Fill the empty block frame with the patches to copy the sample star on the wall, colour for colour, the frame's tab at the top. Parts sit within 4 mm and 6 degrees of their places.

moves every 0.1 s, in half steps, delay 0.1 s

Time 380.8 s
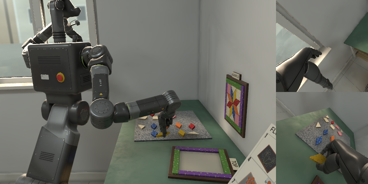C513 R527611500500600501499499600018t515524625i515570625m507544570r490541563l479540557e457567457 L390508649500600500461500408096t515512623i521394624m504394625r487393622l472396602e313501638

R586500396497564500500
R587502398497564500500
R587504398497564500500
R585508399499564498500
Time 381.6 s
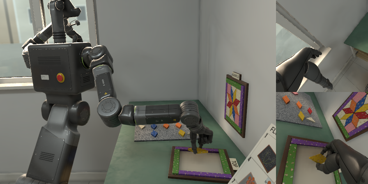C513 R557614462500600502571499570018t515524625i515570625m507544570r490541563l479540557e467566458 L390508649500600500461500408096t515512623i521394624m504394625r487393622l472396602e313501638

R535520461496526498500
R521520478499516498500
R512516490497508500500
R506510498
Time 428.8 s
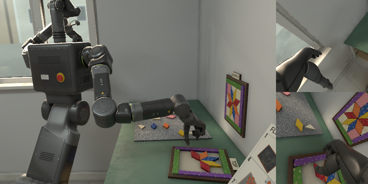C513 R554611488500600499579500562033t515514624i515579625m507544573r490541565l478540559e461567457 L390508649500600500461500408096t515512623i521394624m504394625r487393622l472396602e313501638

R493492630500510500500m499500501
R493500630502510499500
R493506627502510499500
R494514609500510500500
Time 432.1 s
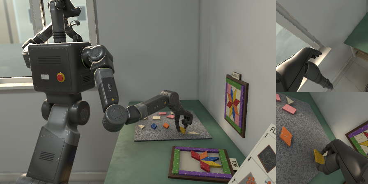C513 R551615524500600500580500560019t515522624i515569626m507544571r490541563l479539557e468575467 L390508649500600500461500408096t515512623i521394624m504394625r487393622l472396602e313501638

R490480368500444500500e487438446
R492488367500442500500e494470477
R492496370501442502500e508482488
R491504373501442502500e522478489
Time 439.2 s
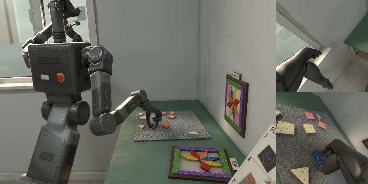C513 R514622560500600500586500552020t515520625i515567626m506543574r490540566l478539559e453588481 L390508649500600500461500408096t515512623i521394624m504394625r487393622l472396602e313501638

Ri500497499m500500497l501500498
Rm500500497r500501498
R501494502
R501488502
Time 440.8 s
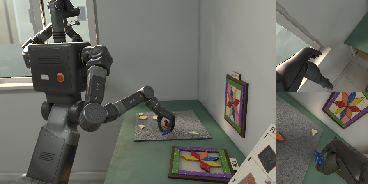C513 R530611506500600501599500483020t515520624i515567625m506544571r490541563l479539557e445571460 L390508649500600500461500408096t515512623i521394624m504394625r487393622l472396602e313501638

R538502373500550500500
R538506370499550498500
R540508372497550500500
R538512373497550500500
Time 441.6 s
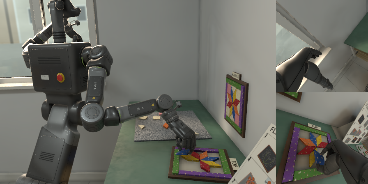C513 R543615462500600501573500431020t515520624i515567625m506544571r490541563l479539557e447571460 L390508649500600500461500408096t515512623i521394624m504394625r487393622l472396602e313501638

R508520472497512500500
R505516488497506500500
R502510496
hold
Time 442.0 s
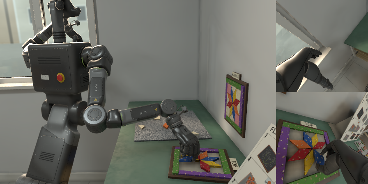C513 R545619456500600501567500426020t515520624i515567625m506544571r490541563l479539557e449574463 L390508649500600500461500408096t515512623i521394624m504394625r487393622l472396602e313501638

hold
hold
R503500500497506500500
R506502501497508500500
R506508501
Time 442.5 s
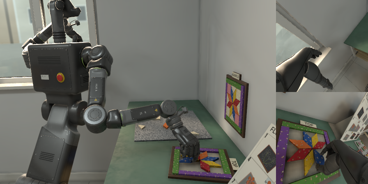C513 R545619456500600500567500425020t515520624i515567625m506544571r490541563l479539557e450575463 L390508649500600500461500408096t515512623i521394624m504394625r487393622l472396602e313501638

R503512500
R501512502
R500508503500502500500
R501504504
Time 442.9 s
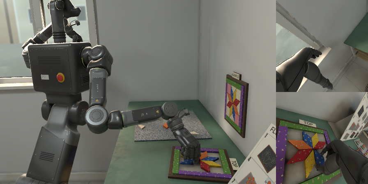C513 R546622456500600499565499424020t515520624i515567625m506544571r490541563l479539557e451576464 L390508649500600500461500408096t515512623i521394624m504394625r487393622l472396602e313501638

R502500506
hold
hold
hold
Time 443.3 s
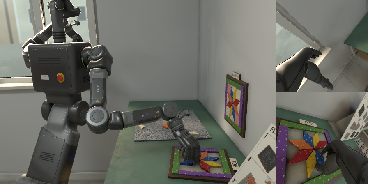C513 R546622456500600499564500423020t515520624i515567625m506544571r490541563l479539557e451576465 L390508649500600500461500408096t515512623i521394624m504394625r487393622l472396602e313501638

R498500501t500503500i500498500l500500499
Rt500501500i500499500l500500499
Rt500499500i500501500l500500501
Rt500498500l500500501
R500494503t500497500i500502500
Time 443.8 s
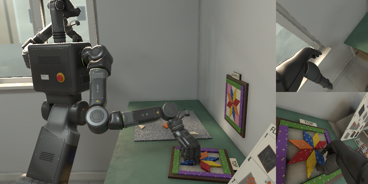C513 R546623456500600499564499423021t515520624i515568625m506544571r490541563l479539557e451576465 L390508649500600500461500408096t515512623i521394624m504394625r487393622l472396602e313501638

R501486504t500497500i500502500
R500468513500496500500t500496500i500506500m500500501r500500501
R500454528500492500500t500499500i500506500m500500502l500500501
R499450571500484500500i500505500r500500502
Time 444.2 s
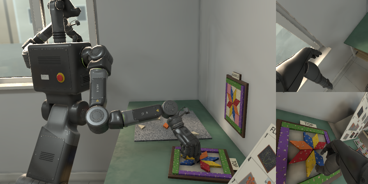C513 R546618458500600500566499425027t515516624i515574625m506543571r490541564l479539558e451575464 L390508649500600500461500408096t515512623i521394624m504394625r487393622l472396602e313501638

R499456612500476500500t500501500m500500502l500500501e514500501
R499464641500468500500i500501500m500500502r500499501l500500501
R498472646500466503500r500499501
R495482649501464502500
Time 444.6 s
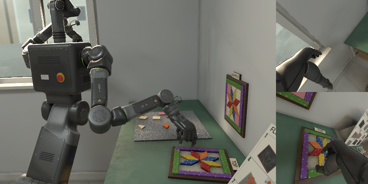C513 R546611479501600499577499436028t515517624i515576625m506543574r490541565l478539559e453576465 L390508649500600500461500408096t515512623i521394624m504394625r487393622l472396602e313501638

R492486648501462502500e538514521
R488490647500462500500e541512521
R486492646500462500500e547512526
R481496647501462502500e549516535
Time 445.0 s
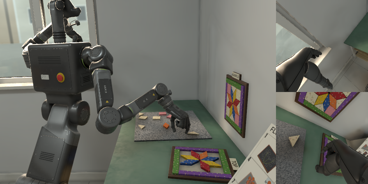C513 R544609507500600499590499457028t515517624i515576625m506543574r490540566l478539559e460579469 L390508649500600500461500408096t515512623i521394624m504394625r487393622l472396602e313501638

R478502647501462502500e550518542
R473506644501462502500e547520544
R469514639501464502500e542520548
R468518619501468502500e531518544
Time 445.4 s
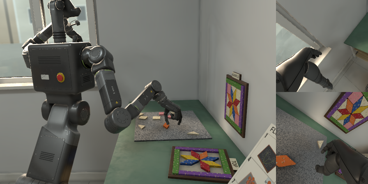C513 R539610535500600499598500481028t515517624i515576625m506543574r490540566l478539559e470582476 L390508649500600500461500408096t515512623i521394624m504394625r487393622l472396602e313501638

R472522595502474499500e520514538
R479524566502482499500e507512525
R484524544503490500500e501508517
R491522523501494502500
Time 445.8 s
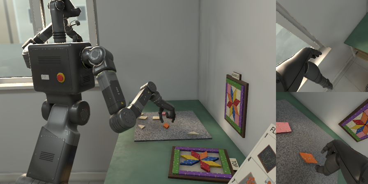C513 R534615553500600499600500497028t515517624i515576625m506543574r490540566l478539559e475586485 L390508649500600500461500408096t515512623i521394624m504394625r487393622l472396602e313501638

R496518511
hold
hold
hold
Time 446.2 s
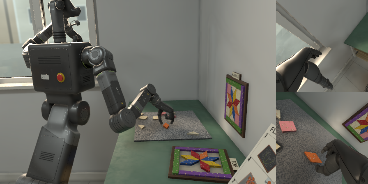C513 R533617554500600500600500499028t515517624i515576625m506543574r490540566l478539559e474586485 L390508649500600500461500408096t515512623i521394624m504394625r487393622l472396602e313501638

hold
hold
R500500500
hold
R502500499
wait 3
R498508501t500505500i500495500
R498518501500502500500
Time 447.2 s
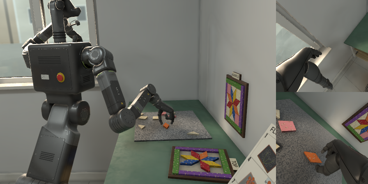C513 R534617554500600500600500499028t515517624i515576625m506543574r490540566l478539559e474586485 L390508649500600500461500408096t515512623i521394624m504394625r487393622l472396602e313501638

R498526501t500505500i500495500
R500524500t500504500i500494500
Rt500504500
R500506500t500504500i500494500
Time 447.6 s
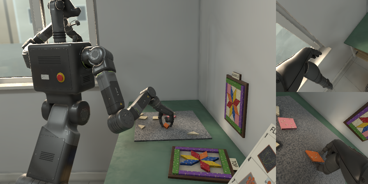C513 R533622554500600500600500498018t515523624i515569626m506543574r490540566l478539559e472586485 L390508649500600500461500408096t515512623i521394624m504394625r487393622l472396602e313501638

Rt500504500i500494500
Rt500504500i500494500
Rt500504500i501493500
Rt500504500i501493500
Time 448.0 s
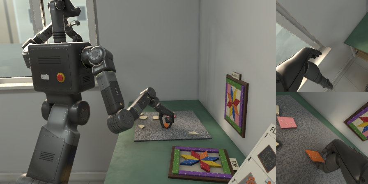C513 R533622554500600500600500498011t515527624i515563626m506543574r490540566l478539559e472587485 L390508649500600500461500408096t515512623i521394624m504394625r487393622l472396602e313501638

Rt500501500i500496499
Rt500503499i500495498m500500499r500500499l501500499
Ri500496498m500500498r500500498l501500498
Rm500500497
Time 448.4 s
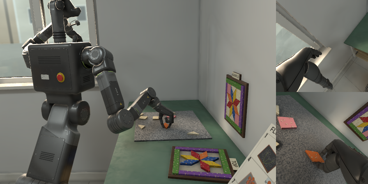C513 R533622554500600500600500498010t515527625i515561626m506544574r490540565l479539559e472587485 L390508649500600500461500408096t515512623i521394624m504394625r487393622l472396602e313501638

Rt500503499i500498499r500501498
hold
R500490500
R502482499
R503468485500502497500
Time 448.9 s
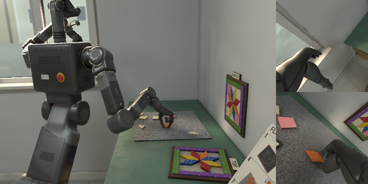C513 R533621554500600500600500498010t515528624i515561625m506544571r490541563l479539557e472587485 L390508649500600500461500408096t515512623i521394624m504394625r487393622l472396602e313501638

R505462462499506498500
R509462423500512500500
R512468389500518500500e468468433
R515476366500522500500
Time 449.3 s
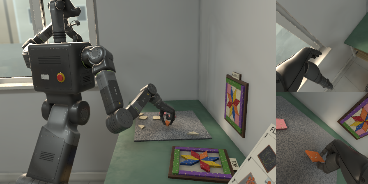C513 R535615544500600500600500493010t515528624i515561625m506544571r490541563l479539557e471584481 L390509649500600500461500408096t515512623i521394624m504394625r487393622l472396602e313501638

R516480362500522500500
R518486364500522500500
R518490364500522500500e444460445
R516494362497522500500e447458451
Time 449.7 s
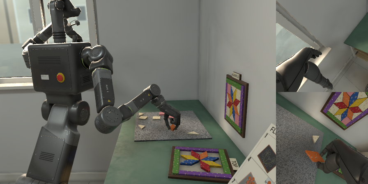C513 R538611514500600501597500476010t515528624i515561625m506544571r490541563l479539557e458576465 L390508649500600500461500408096t515512623i521394624m504394625r487393622l472396602e313501638

R516496362497522500500e452460457
R518498364499522498500
R518500364500522500500
R518502364500522500500e463494496
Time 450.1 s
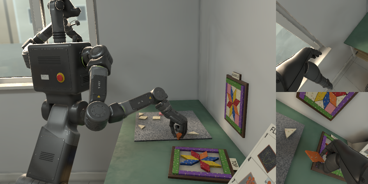C513 R542611487500600500593500462010t515528624i515561625m506544571r490541563l479539557e450569458 L390508649500600500461500408096t515512623i521394624m504394625r487393622l472396602e313501638

R518506364500522500500e473500502
R516512365499522498500
R516514368497520500500
R514518388497518500500
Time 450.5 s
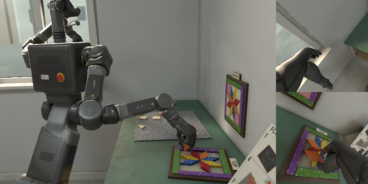C513 R545613460500600500586500450010t515528624i515561625m506544571r490541563l479539557e446567457 L390508649500600500461500408096t515512623i521394624m504394625r487393622l472396602e313501638

R512518410499514498500
R507520440499510498500e504510507
R505520459499508498500e505524519
R502520480e504524520
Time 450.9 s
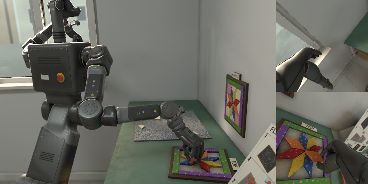C513 R547617447500600500582500443010t515528624i515561625m506544571r490541563l479539557e447567456 L390508649500600500461500408096t515512623i521394624m504394625r487393622l472396602e313501638

R500514490e502514512
hold
R498502501
hold
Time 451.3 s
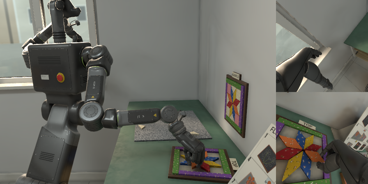C513 R547619444500600500582500442010t515528624i515561625m506544571r490541563l479539557e447570459 L390508649500600500461500408096t515512623i521394624m504394625r487393622l472396602e313501638

hold
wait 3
R501496504
hold
hold
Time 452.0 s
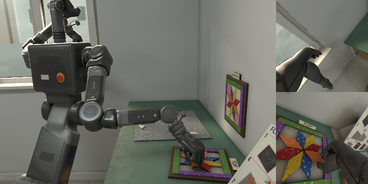C513 R547619445501600500582499442010t515528624i515561625m506544571r490541563l479539557e447570459 L390508649500600500461500408096t515512623i521394624m504394625r487393622l472396602e313501638

hold
R500500500500502503500
R502502499500504503500
R500506500
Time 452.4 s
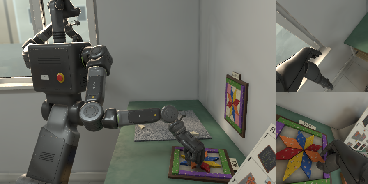C513 R547620445500600500581500442010t515528624i515561625m506544571r490541563l479539557e448570459 L390508649500600500461500408096t515512623i521394624m504394625r487393622l472396602e313501638

R500510503
R498512501
R501510502
R501504502t501504500m500500499l500500499
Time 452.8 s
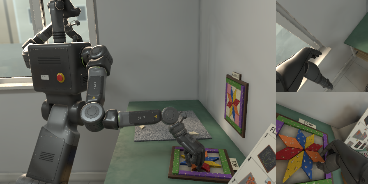C513 R547622445499600500581500441010t515528624i515561625m506544571r490541563l479539557e448571460 L390508649500600500461500408096t515512623i521394624m504394625r487393622l472396602e313501638

R502500506
hold
hold
hold
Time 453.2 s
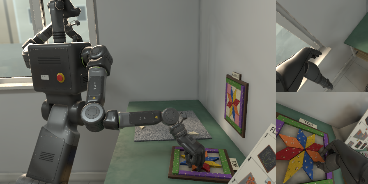C513 R547622445499600500581500441010t516528625i515562625m506544571r490541563l479539556e449571460 L390508649500600500461500408096t515512623i521394624m504394625r487393622l472396602e313501638

Rt500502499
R500498503t500501500i500499500
Rt500499500i500501500
Rt500499500i500502500
R501494502t500498500i500502500
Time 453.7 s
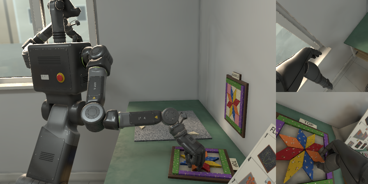C513 R547622445499600500581500441011t515527625i515562626m506544571r490541563l479539556e449571460 L390508649500600500461500408096t515512623i521394624m504394625r487393622l472396602e313501638

R501486502t500497500i499503500
R501466504t500495500i499507500m500500501l500500501
R500446513500502500500t500493500i500510500m500500502r500500502l500500502
R501426543500506500500t500495500
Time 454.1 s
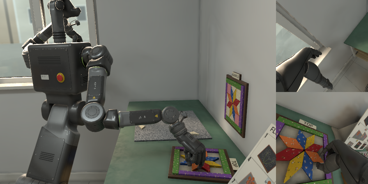C513 R547620445499600500581500441016t515524625i515566626m506544571r490541563l479539557e449571460 L390508649500600500461500408096t515512623i521394624m504394625r487393622l472396602e313501638

R505416579500510500500m500500502l500500502
R508424610500512500500m500500502r500499501
R507442626500512500500r500499501
R505458636500510500500e556520524
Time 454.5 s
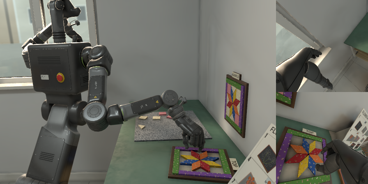C513 R548604461500600500577500436024t515519625i515574626m506544574r490540565l479539559e455572461 L390508649500600500461500408096t515512623i521394624m504394625r487393622l472396602e313501638

R503470640
R502478641
R500484642
R497490642e572520547
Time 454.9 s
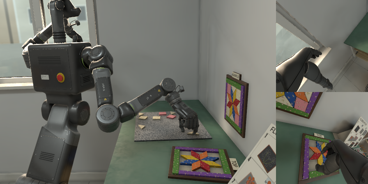C513 R549599487500600500574499433025t515519625i515574626m506544574r491540566l479539559e466577468 L390508649500600500461500408096t515512623i521394624m504394625r487393622l472396602e313501638

R493494643498496501500
R490496640498492501500
R488498637501488502500
R487502619503486500500
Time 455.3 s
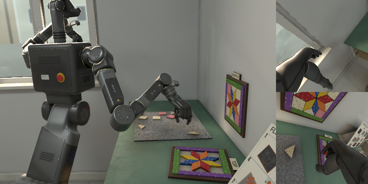C513 R548598510500600499576499435025t515519625i515574626m506544574r491540566l479539559e477579476 L390508649500600500461500408096t515512623i521394624m504394625r487393622l472396602e313501638

R487502601503486500500e548496533
R487504588500488500500e577450493
R483506599500486500500e605420489
R476512616501482502500e611422515
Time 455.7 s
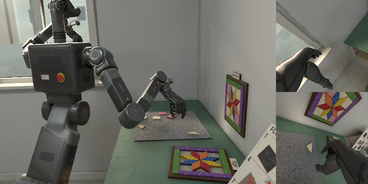C513 R545599534501600499582499442025t515519625i515574626m506544574r491540566l479539559e494573481 L390508649500600500461500408096t515512623i521394624m504394625r487393622l472396602e313501638

R467516630501476502500e593450553
R461518633501474502500e569480578
R457520634501470502500e542506589
R454522630501468502500e519526596
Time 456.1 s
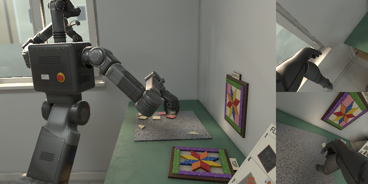C513 R540602555501600498589498453025t515519625i515574626m506544574r491540566l479539559e506567490 L390508649500600500461500408096t515512623i521394624m504394625r487393622l472396602e313501638

R448528628501466502500e501536595
R442534625503466500500e488538593
R445536610503468500500
R455536586503474500500
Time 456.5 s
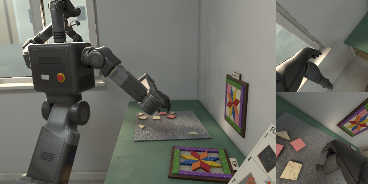C513 R530607579501600498596499473025t515519625i515574626m506544574r491540566l479539559e508573509 L390508649500600500461500408096t515512623i521394624m504394625r487393622l472396602e313501638

R465534562501480502500
R476532540501486502500
R487524521
R493518511503496500500
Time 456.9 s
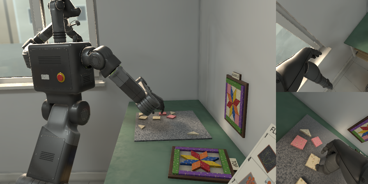C513 R523614592501600498599499487025t515519625i515574626m506544574r491540566l479539559e505577518 L390509649500600500461500408096t515512623i521394624m504394625r487393622l472396602e313501638

R497510505
hold
hold
R499498498
